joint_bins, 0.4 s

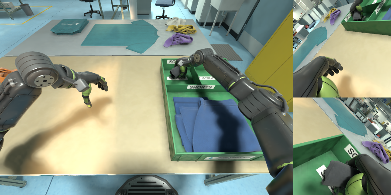R joints 69 27 -64 52 66 -48 -1, 706 -195 844, 9 3 -100, 92 37 10, 18, tips 15 29 124, 21 62 125, 4 62 125, -13 57 122, -27 58 109. L joints 45 51 -29 130 61 -93 30, 422 198 959, -1 0 -100, -91 41 1, 80, tips 15 1 124, 20 -94 125, 4 -94 125, -13 -95 122, -27 -95 107. Torso joints 370. Base. Head 0 50. Camera 100 1 1334, 64 0 -77, 0 -100 0

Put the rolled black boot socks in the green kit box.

123 136 127 142 125 122 136 41 128 128 128 128 128 128 128 128 128 128 128 128 128 128 128 128 128 128 128 128 128 128 212 128 128 128 128 128 128 128 128 128 128 128 128 128 128 128 128 128 128 128 128 128
